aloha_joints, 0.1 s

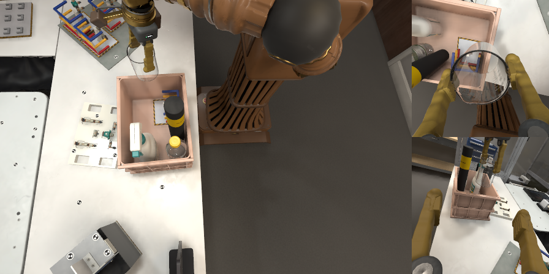R joints 136 53 31 125 49 -33 41, 407 -85 303, 15 98 -12, 99 -15 3, 100. L joints 146 28 40 100 126 68 75, 483 207 292, 15 7 -99, 47 -88 0, 69. Torso joints 378. Camera 381 576 786, -11 -26 -96, -99 6 9
[2.545, 0.488, 0.704, 1.753, 2.198, 1.195, 1.304, 0.69, 2.368, 0.931, 0.545, 2.181, 0.857, -0.581, 0.721, 1.00, 0.378]

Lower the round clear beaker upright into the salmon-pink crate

[2.479, 0.576, 0.701, 1.668, 2.131, 1.202, 1.029, 0.59, 2.368, 0.931, 0.545, 2.181, 0.857, -0.581, 0.721, 1.00, 0.378]
